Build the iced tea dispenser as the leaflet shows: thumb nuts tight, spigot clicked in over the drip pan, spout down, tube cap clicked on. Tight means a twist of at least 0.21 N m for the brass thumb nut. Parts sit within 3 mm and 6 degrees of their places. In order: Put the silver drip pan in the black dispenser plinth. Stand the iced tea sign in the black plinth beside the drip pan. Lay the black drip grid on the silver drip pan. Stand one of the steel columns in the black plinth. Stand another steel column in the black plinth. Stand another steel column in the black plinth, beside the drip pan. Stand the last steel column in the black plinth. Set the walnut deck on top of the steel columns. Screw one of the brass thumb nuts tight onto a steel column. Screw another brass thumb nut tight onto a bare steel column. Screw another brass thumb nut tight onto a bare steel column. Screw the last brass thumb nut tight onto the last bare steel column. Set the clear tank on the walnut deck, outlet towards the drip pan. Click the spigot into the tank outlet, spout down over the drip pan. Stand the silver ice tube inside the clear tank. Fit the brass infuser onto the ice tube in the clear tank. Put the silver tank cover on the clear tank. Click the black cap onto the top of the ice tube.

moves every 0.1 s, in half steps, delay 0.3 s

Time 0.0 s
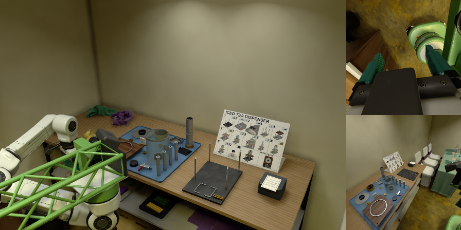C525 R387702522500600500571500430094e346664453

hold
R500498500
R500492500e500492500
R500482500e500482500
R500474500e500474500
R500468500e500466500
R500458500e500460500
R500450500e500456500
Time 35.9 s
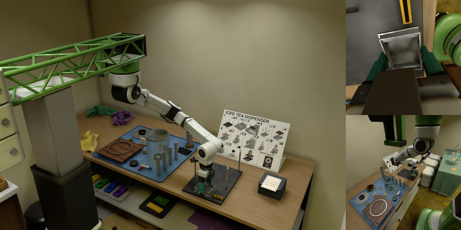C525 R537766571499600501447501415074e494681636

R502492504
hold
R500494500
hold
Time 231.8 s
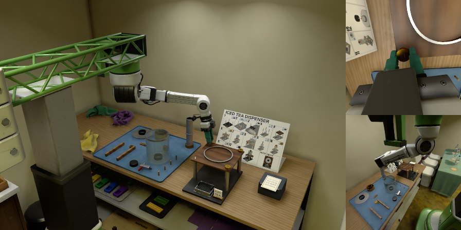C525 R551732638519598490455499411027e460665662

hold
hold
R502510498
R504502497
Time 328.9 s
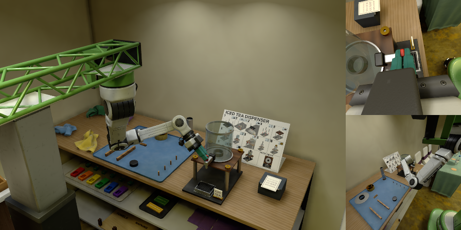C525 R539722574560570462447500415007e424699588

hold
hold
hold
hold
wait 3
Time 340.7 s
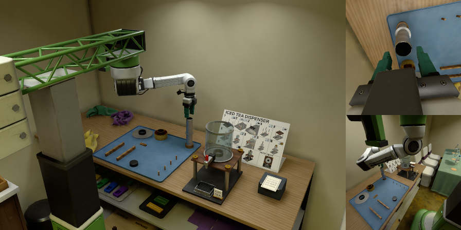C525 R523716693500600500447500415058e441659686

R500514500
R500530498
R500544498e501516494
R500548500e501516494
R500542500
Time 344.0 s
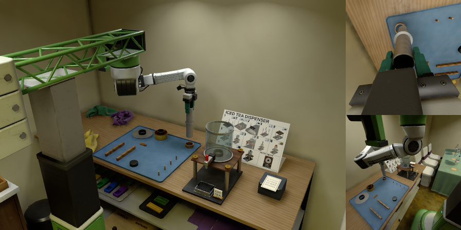C525 R523704688500600500447500415044e441654688

R500402434e515408512
R500402434e519400506
R502402434e522408501
R502402434e525408495
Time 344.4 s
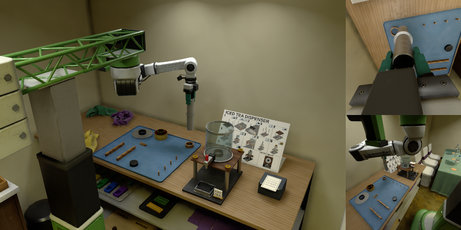C525 R524683674500600500447500415044e444639691

R502402432e528408489
R507402430e532416486
R513410427e545432481
R522416422e555442479
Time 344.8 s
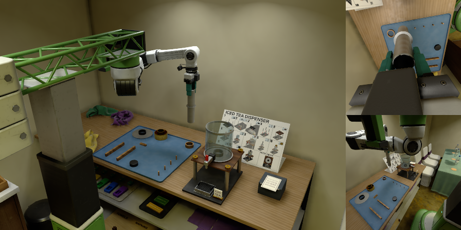C525 R524663661500600500447500415044e448620692

R534428416e570448472
R545442411e581452466
R556458408e592460459
R564472407e597468451
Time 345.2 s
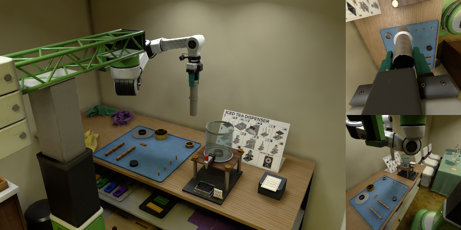C525 R527645645500600500447500415044e457605688

R569490410e597482447
R573504412e595494445
R570528418e589506446
R566550425e580520451
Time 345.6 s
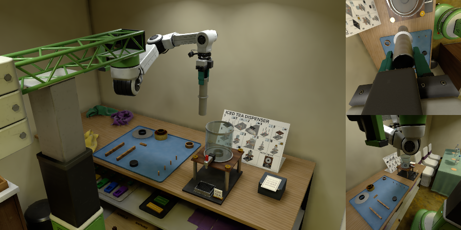C525 R540638626499600500447500415044e476596680

R551578444e563536465
R537596460e547548480
R521608478e531556492
R509612489e520566502
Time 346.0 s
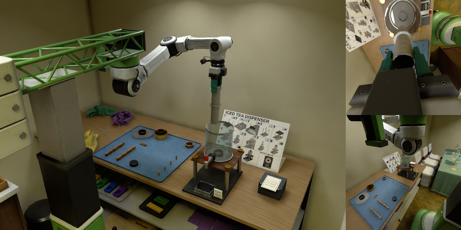C525 R554645610499600500447500415044e495597669

R502608496e513572506
R500596500
R498570500
R498542500
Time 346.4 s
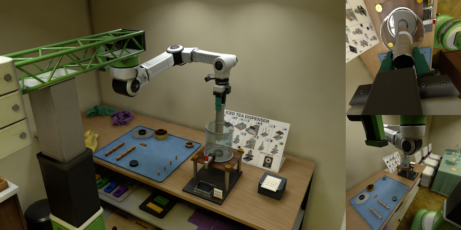C525 R558668606500600500447500415044e502608666

R500520500
R500510500
R500504500
hold
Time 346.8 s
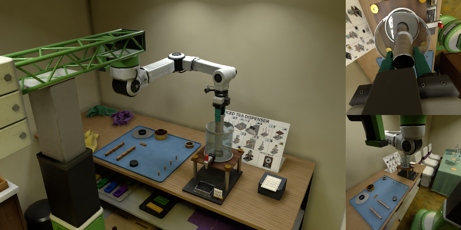C525 R558681606500600500447500415044e503619667

hold
hold
R500504502
R502510502
R502510502
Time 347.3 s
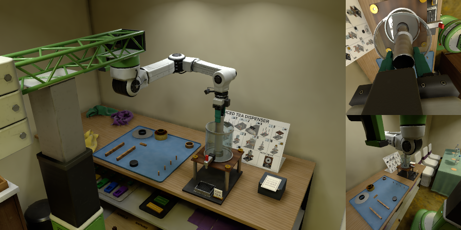C525 R558682606500600500447500415044e503620667

R502508500
R500510500
R500512500
R500508500
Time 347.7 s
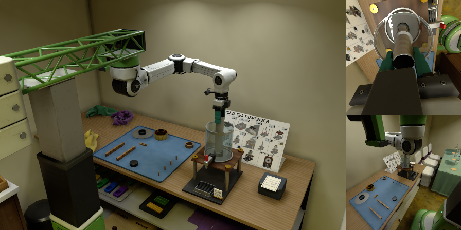C525 R558684606500600500447500415044e503621667

hold
R498500498
hold
hold
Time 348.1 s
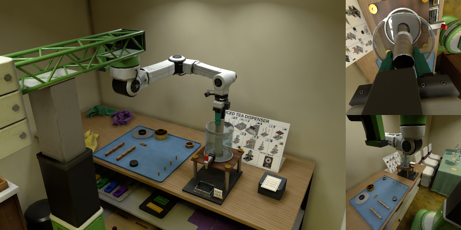C525 R559686606500600500447500415044e504622667

hold
R500506500
R500514500
R500518500
R500514500
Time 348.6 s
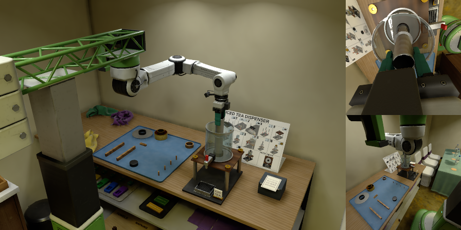C525 R558687606500600500447500415044e504623667

hold
hold
R500502500500500500514
hold
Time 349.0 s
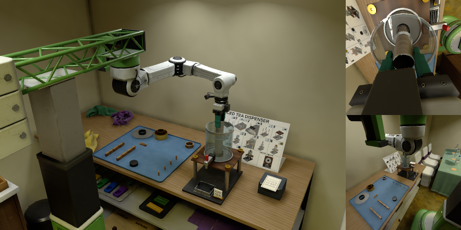C525 R559690606500600500447500415044e504625667

hold
hold
hold
hold
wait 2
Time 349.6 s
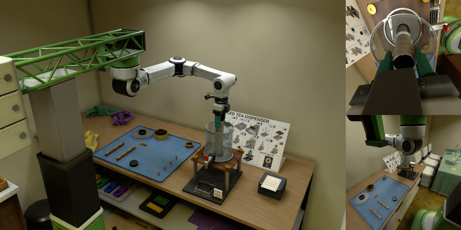C525 R559690606500600500447500415053e504625667

R498478500e498482502
R498454502500500500507e498468500
R490430513e487458508
R480426530e469462524
R463458556e447474542
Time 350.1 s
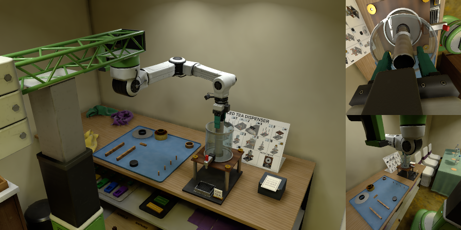C525 R558687606500600500447500415058e504622667

R448502576
R441534585
R441544584
R442552582e416526548
